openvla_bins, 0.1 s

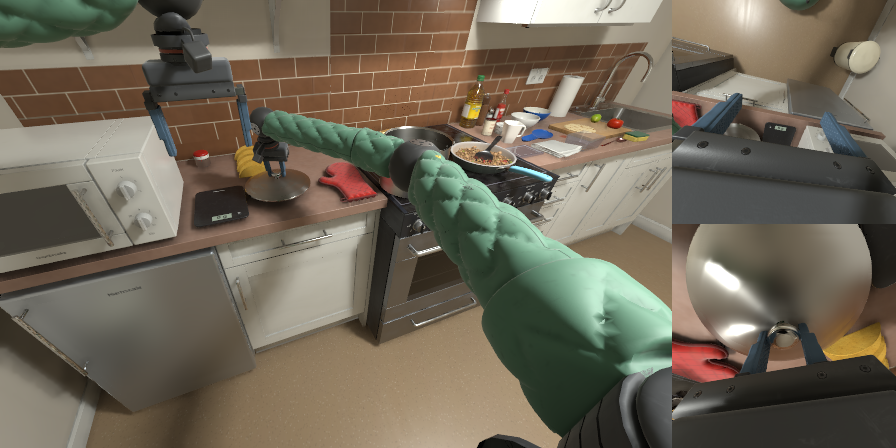R -219 -189 1006, 2 60 80, -100 -4 5, 40. L -212 -137 460, -1 79 61, -93 21 -29, 110. Camera 1455, 0 -79 -61

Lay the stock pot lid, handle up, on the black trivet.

129 128 128 128 128 128 70 128 128 128 128 128 128 255
